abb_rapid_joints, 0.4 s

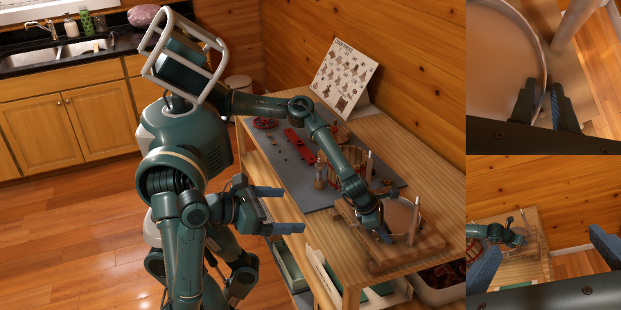R joints 14 45 50 142 -93 95 7, 353 -330 439, 87 39 -31, 41 -91 0, 110. L joints 88 -3 -121 57 -107 48 70, 626 -31 80, 51 -5 -86, -11 -99 -1, 20. Torso joints 418. Base. Camera 414 -1013 1047, -20 81 -55, 98 17 -10
T_ROB_R: MoveAbsJ [14.5,44.5,50.2,141.8,-93.1,94.7,7.2], vmax, fine, tool0;
T_ROB_R: g_MoveTo 110.0;
T_ROB_L: MoveAbsJ [87.6,-3.0,-121.0,57.2,-106.9,47.8,69.6], vmax, fine, tool0;
T_ROB_L: g_MoveTo 20.5;
Set_torso [418.0];
Set_base [0.0,0.0,0.0];

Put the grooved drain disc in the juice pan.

T_ROB_R: MoveAbsJ [14.3,44.4,50.2,141.8,-93.2,94.7,7.1], vmax, fine, tool0;
T_ROB_L: MoveAbsJ [79.9,0.4,-105.9,57.2,-119.6,55.4,65.5], vmax, fine, tool0;
